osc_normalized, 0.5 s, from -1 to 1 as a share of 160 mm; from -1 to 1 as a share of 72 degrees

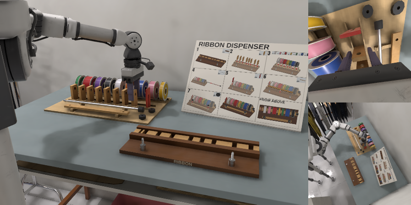R 793 53 55, 0 0 -100, -99 -13 0, 47. Base. Camera -62 -500 383, 83 45 -33, 47 -88 -2

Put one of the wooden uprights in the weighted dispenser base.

[-0.001, 0.001, 0.064, 0.000, 0.000, 0.000, 0.46, 0.000, 0.000, 0.000]
